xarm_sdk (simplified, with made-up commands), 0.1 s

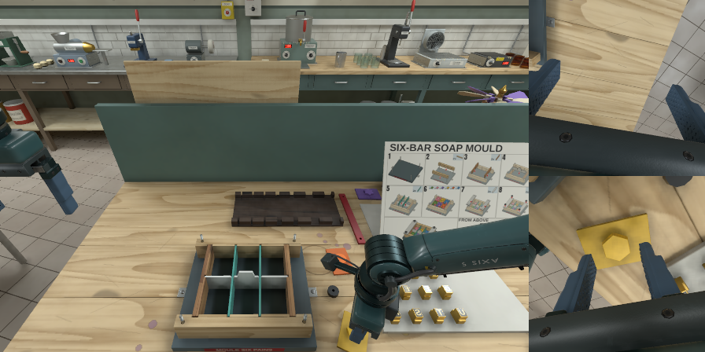R 362 -190 48, 0 0 -100, 91 -42 0, 46. L 421 371 316, 1 0 -100, 0 100 0, 110. Base. Head 0 36. Camera 117 0 594, 81 0 -59, 0 -100 0
right.set_servo_cartesian([362.1, -189.9, 47.7, 180.0, 0.0, 65.2])
right.set_gripper_position(356)
left.set_servo_cartesian([421.4, 370.8, 315.7, -179.9, 0.5, -179.9])
left.set_gripper_position(850)
base.move(0.0, 0.0, 0.0)
head.move(-0.1, 36.0)

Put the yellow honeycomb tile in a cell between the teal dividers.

right.set_servo_cartesian([362.1, -190.9, 44.7, 179.9, -0.1, 65.1])
left.set_servo_cartesian([421.4, 370.8, 315.7, -179.9, 0.4, -179.9])
base.move(0.1, 0.1, 0.0)
